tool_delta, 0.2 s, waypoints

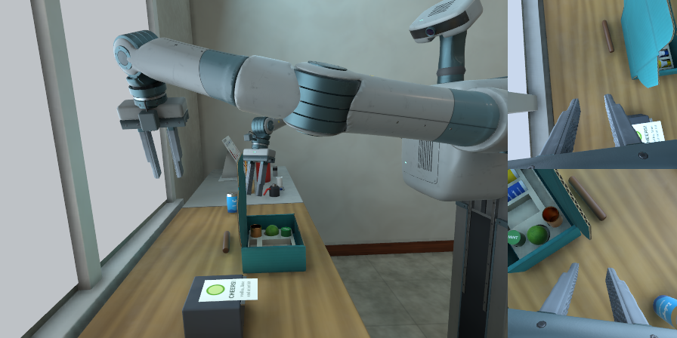R -16 297 1115, -18 95 -26, -73 5 68, 45. L -202 122 684, 1 93 37, 100 0 -2, 40. Base. Camera 1248, -1 18 98, 100 5 0

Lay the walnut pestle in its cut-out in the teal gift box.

R516542532518503471500 L500500500500500500500 B500500500
